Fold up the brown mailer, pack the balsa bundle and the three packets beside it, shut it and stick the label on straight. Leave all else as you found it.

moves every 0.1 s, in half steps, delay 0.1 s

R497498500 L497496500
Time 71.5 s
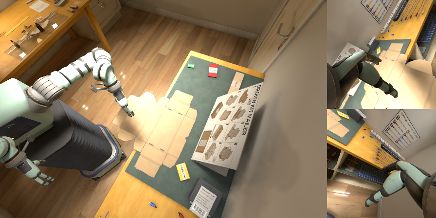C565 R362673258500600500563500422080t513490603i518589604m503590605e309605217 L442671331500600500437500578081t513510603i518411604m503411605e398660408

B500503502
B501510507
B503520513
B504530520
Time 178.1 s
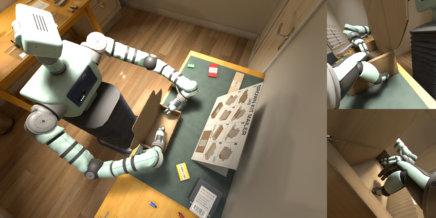C565 R483716310508594532521467592029t512519605i518561605m504560605e408690261 L490716348447585503539521590006t516470603i517451605m504452604e470680413

Lt500501500i500498500m500497500
L499498502502500501500t500502500i500497500m500497500
R494516508t506494501 L499498502t499506500i500494500m500493500
R495478509 Lt498510501i500492501m500491501
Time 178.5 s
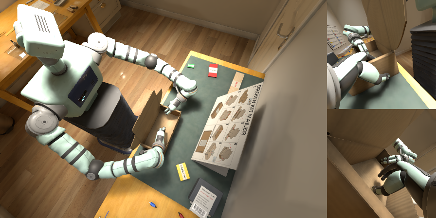C565 R484716309508594532521467592029t514519604i518561605m504560605e408690261 L490716348447585503539521590012t516473604i517448604m504449604e470680413

R495434506t506491501i500503500m500504500 L502494501500500500500t497508501i500493501
R496404495503502500500t498491500i500509500m500509500 L507464498493498492500
R493408479500508500500t494494499i500509500m500510500 L512434494488496486500i500498500m500498500
R487438449495522504500t494497499 L518424494488494483500t499501500
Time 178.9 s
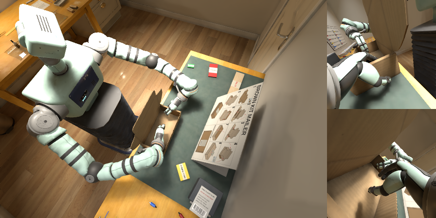C565 R484702309508594532523467592044t518509605i518566606m503566605e408683255 L492711347451587500539522590028t514481605i517441605m504441605e471678416

R482470415492534507500m500503500 L518428496489492481500t499502500i500498500m500498500
R482484400492540507500 L517450521498474483500t499507500i500493500m500493500
R483488398489542507500 L513476548505454487500t500512500i500487500m500488500
R483488401488540509500 L511486564508448486500t500514500i500486500m500487500
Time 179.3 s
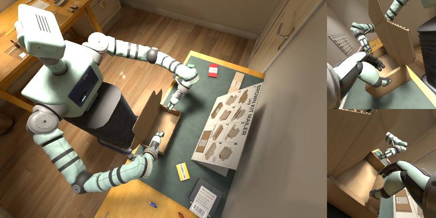C565 R480695290512596524547473584050t513508604i518570605m503571605e396677243 L497698349464593490527520594037t513485605i517436605m504436605e470676429

R483488401488540509500 L511488567510446487500t500510500
R485488399488542506500 L511488564510446487500i500496500
R485488405489540507500 L510488561510446487500
R490492441494524505500 L510488559510446487500
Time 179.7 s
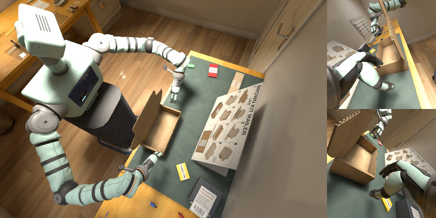C565 R477693267512599512573483566050t513508604i518570605m503571605e386671236 L500696364480597485488512598059t513497605i518425605m504425605e463675450

L510488559510448487500
L512490560510448487500e469482557
L513490561510446487500e469480549
R497498500 L512488560511446486500e471474543
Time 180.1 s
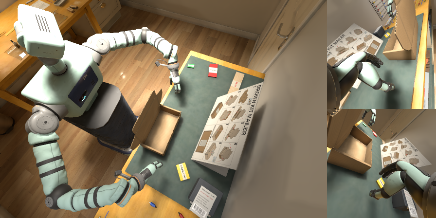C565 R477693262511599509577486562050t513508604i518570605m503571605e385670235 L503694377495599488450508586060t513497605i518424606m504425605e455670463

L508486555511450486500
L503492532506470492500
hold
hold
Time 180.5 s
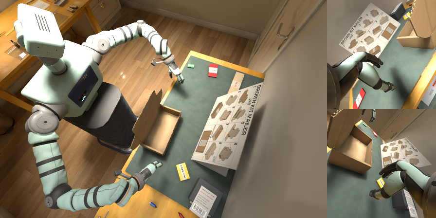C565 R476692262511599509577486562050t513508604i518570605m503571605e385670235 L505692386506600493427509568060t513497605i518424606m504425605e452666469

L500498500500500500500
R499498502
B500501499
B501507492
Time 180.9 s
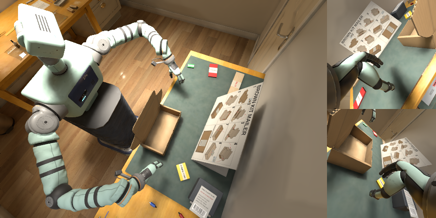C565 R477693262511599509577486562050t513508604i518570605m503571605e385670235 L506692386506600494427509568060t513497605i518424606m504425605e452666469

B503519479
B505533465
B507544453
B509552444
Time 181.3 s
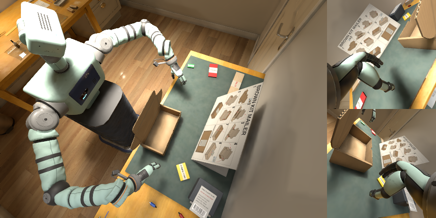C565 R473693262512599509582485555050t513508604i518570605m503571605e379670246 L512691383506600494433509574060t513497605i518424606m504425605e468666471

B510557439
B510558437
B510555439
B509550446
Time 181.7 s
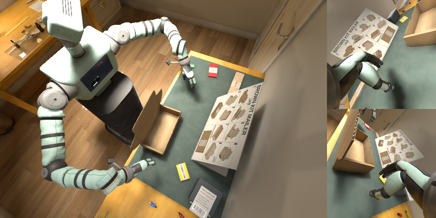C565 R466692267513599506591486539050t513508604i518570605m503571605e369670267 L527692379504600492448509585060t513497605i518424606m504425605e500666471

B507542455
B505531467
B503517482
hold
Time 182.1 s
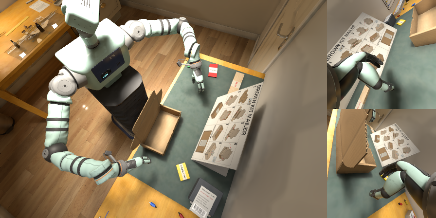C565 R462692270513599504595486527050t513508604i518570605m503571605e366670280 L537692373503600492459509591060t513497605i518424606m504425605e518666469

hold
hold
hold
hold
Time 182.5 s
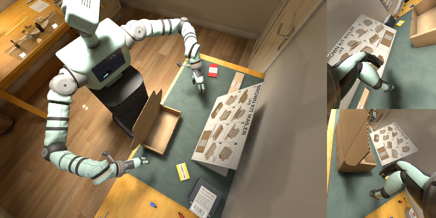C565 R460693268514599504595486527050t513508604i518570605m503571605e366670279 L535691372503600492459509591060t513497605i518424606m504425605e518666469

hold
hold
hold
L539502512504488495500t500502500i500497500m500497500
